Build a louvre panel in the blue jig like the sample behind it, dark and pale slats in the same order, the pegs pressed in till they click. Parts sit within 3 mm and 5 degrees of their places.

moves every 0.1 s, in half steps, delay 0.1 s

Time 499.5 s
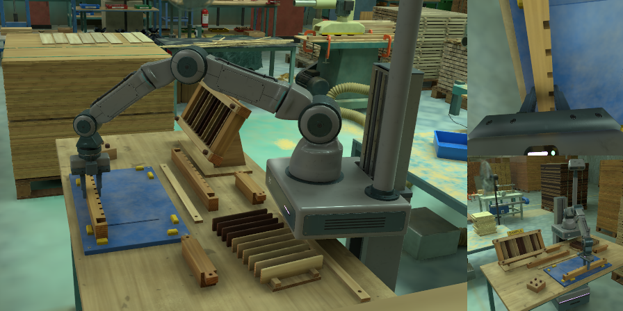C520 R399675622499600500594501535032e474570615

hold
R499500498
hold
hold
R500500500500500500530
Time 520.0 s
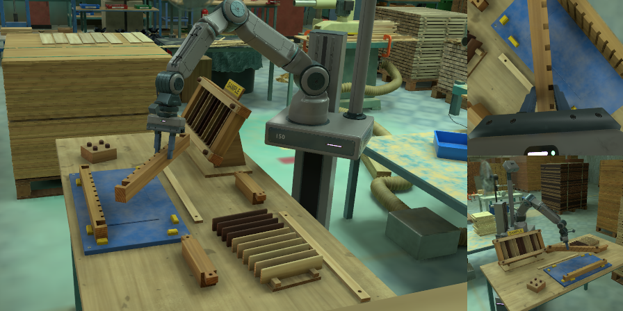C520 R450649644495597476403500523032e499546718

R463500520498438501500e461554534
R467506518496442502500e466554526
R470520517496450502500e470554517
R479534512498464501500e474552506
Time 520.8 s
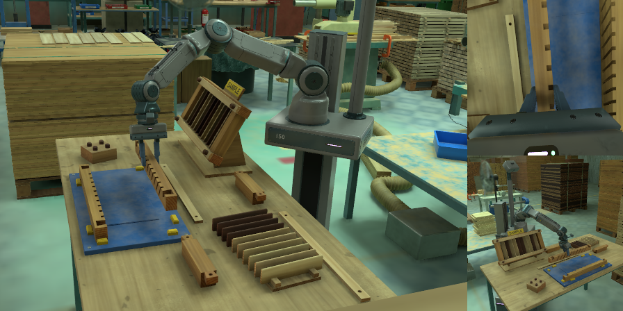C520 R440659650508597477406500465032e487566725

R500496500499500498500
hold
R500496500497500499500
R502498499
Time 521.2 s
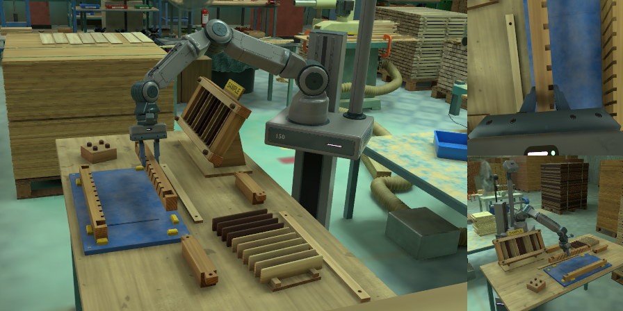C520 R440659650509597477406500465032e487567725

R502498499497500499500
R499508498
R498524496496500500500
R498542496
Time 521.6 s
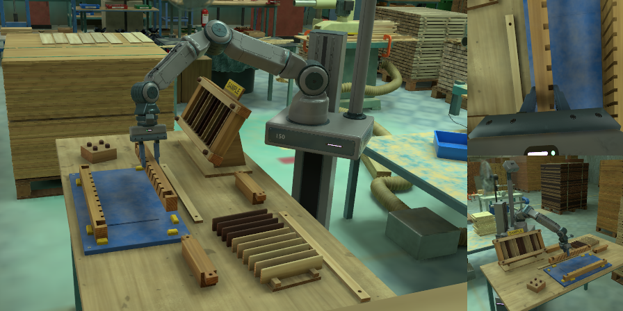C520 R440660650509597476406500465032e487567725

R499552498
R499548498
R502540499
R500528500
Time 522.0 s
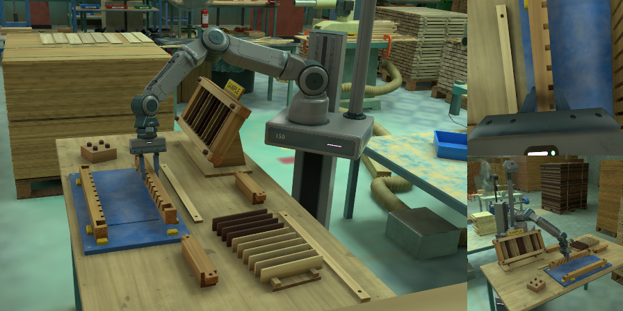C520 R440671649509596475406499465032e485573724

R501520502
R501514502497500499500
R505512502
R505510502
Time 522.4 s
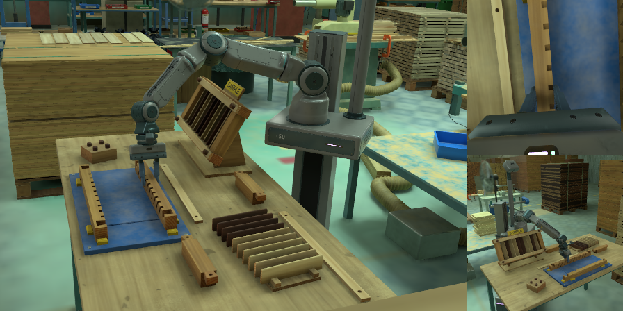C520 R440675649509596474406499465032e484577724

hold
hold
R500500500
R499498503
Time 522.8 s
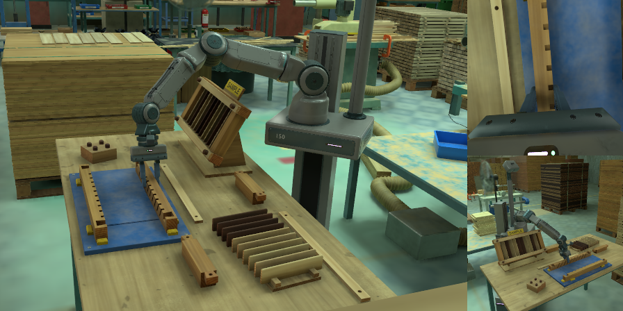C520 R440676649509596475406499465032e484577724

R499500503
hold
hold
R500498500
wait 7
R500500500500500500530
hold
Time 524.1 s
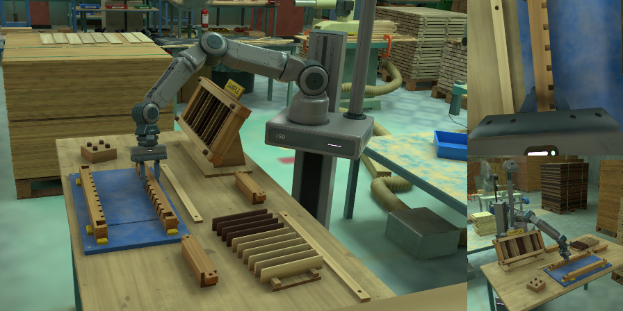C520 R440676649509596475406499465032e484577724

hold
hold
R501494502
R500476500
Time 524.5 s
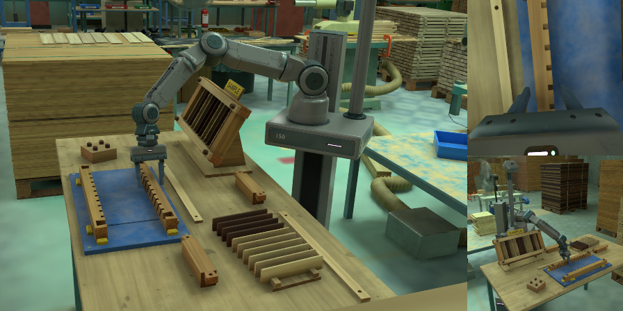C520 R440676650509596475406499465062e484577724

R504456498
R516442497
R535438494503500501500
R567456487507500501500
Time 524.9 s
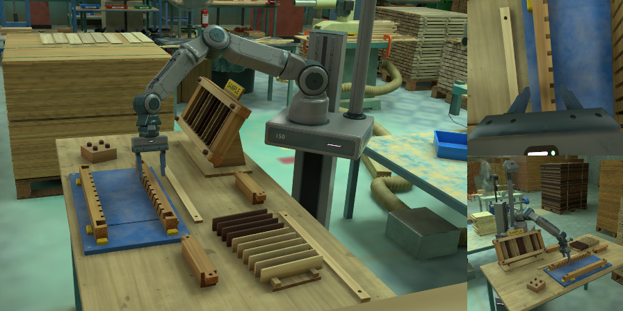C520 R442667649509596475406499465062e485571725

R594478483510498502500
R608492483511498504500
R611496486511500504500e537438471
R614498491511500504500
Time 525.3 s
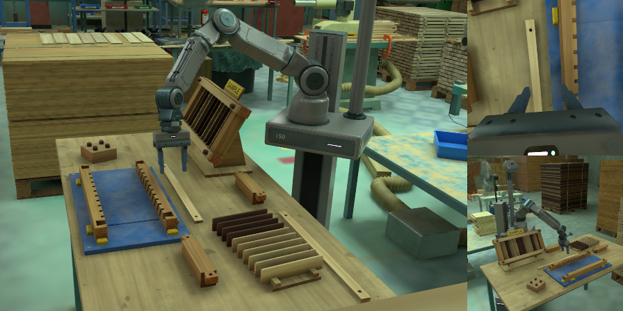C520 R462662646506598481407499464062e492557721

R615498498510498502500
R613496508510498502500
R612496519511500504500
R610498529511500504500
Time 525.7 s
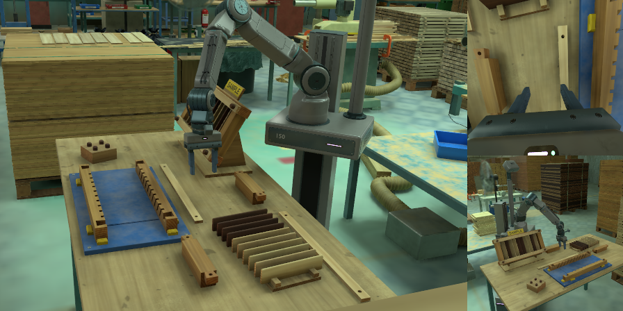C520 R486662646504599488407500464062e501544714

R609498536511498504500
R607498541510498502500
R601500544510500502500
R589512541510500502500e546474471
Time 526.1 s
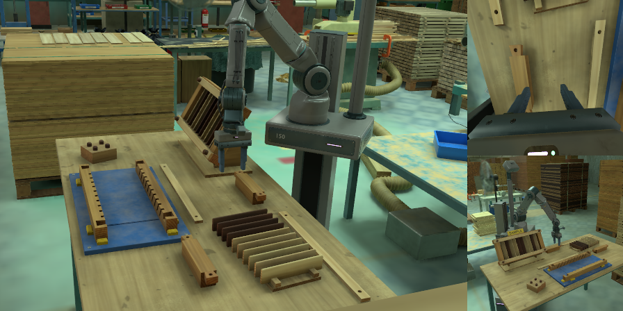C520 R509662654501600495407499463062e514533708

R572526534508500503500e533492462
R544540521e515510457
R520542510e502518459
R506526504502500499500e497516475
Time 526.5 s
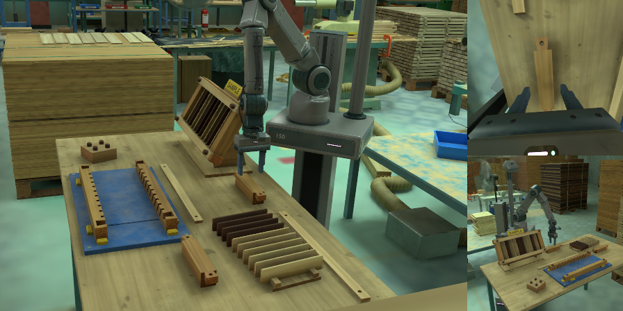C520 R521668660500600499407499464062e522530700

Re498506492
R500500500
hold
R499504498
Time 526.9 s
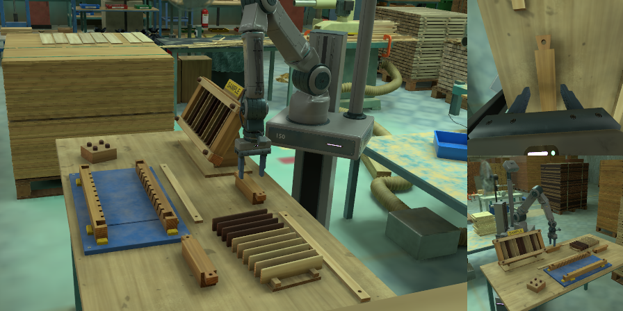C520 R522670660500600500407500464062e522532697

R496514500
R494526501
R494534501
R496536497
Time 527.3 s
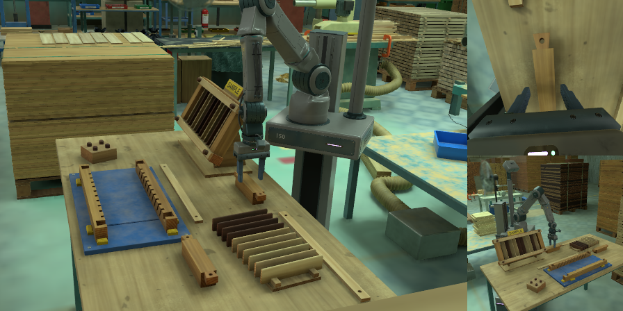C520 R521674660500600500407500464062e521534695

R499532498
R500526500
R501514502
hold
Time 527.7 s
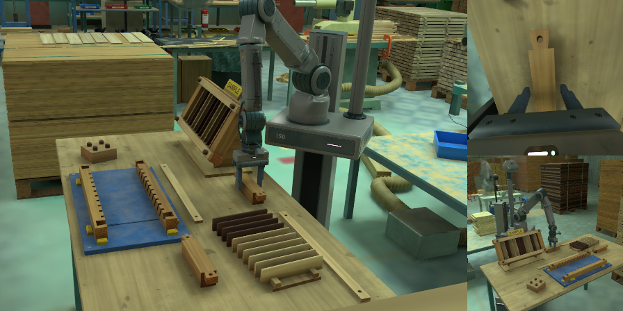C520 R521680660500600500407500464062e520538688

hold
R500500500501500502460
R500500500500500500460
R500500500500500500460
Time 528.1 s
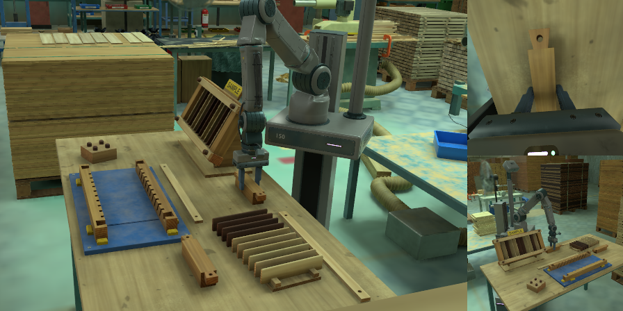C520 R521680660499600500407499463039e521538687

R498500501500502500490
R500496500500500500490
R500476500500500500490
R495454498500502500500
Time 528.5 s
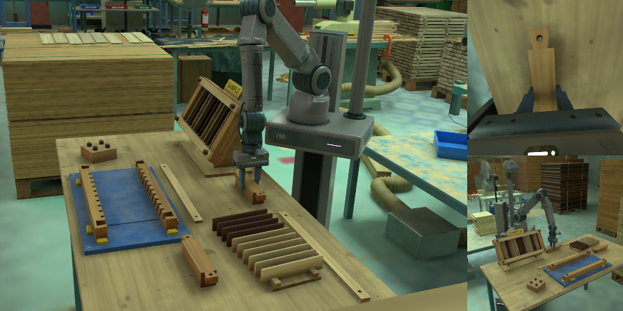C520 R521680660500600500407500464039e521538688

R479436494500510500500
R462434490499520498500
R441448484499530498500
R426466480500536500500
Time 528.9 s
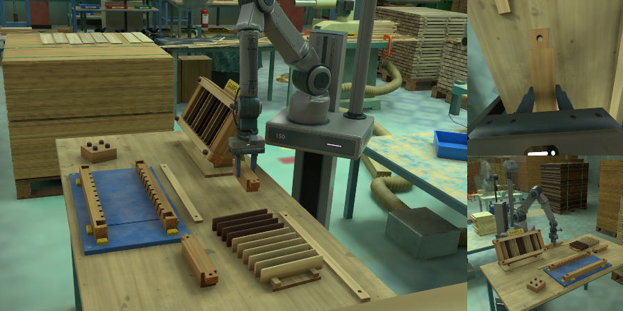C520 R515667659500600500404500474039e520532699

R423478479500538500500
R422482480500540500500
R422480480498540501500
R422480480499540503500
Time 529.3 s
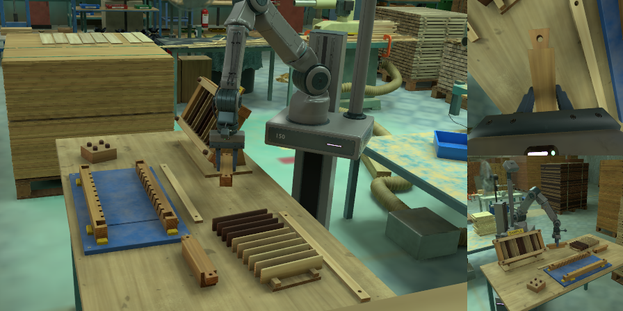C520 R499662655500600500400500502039e515533704

R422480482501538502500
R422480480500538500500
R422480480500538500500e479524502
R422482482500540500500e479524497
